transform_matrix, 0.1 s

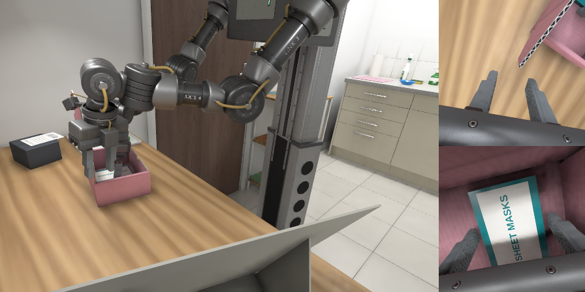R 580 -67 19, 18 2 -98, 12 -99 0, 97. L 616 172 164, 12 -9 -99, -89 -46 -6, 40. Base. Camera 611 764 468, -42 -82 -40, -90 43 6
right matrix: 0.977 0.122 0.176 0.580 0.120 -0.993 0.020 -0.067 0.177 0.001 -0.984 0.019; gripper: 0.097
left matrix: 0.447 -0.887 0.119 0.616 -0.884 -0.458 -0.095 0.172 0.138 -0.062 -0.988 0.164; gripper: 0.040
base: 0.000 0.000 0.000

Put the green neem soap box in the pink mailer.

right matrix: 0.977 0.122 0.175 0.579 0.120 -0.993 0.019 -0.067 0.176 0.002 -0.984 0.029
left matrix: 0.447 -0.887 0.118 0.616 -0.884 -0.458 -0.095 0.172 0.138 -0.062 -0.988 0.164
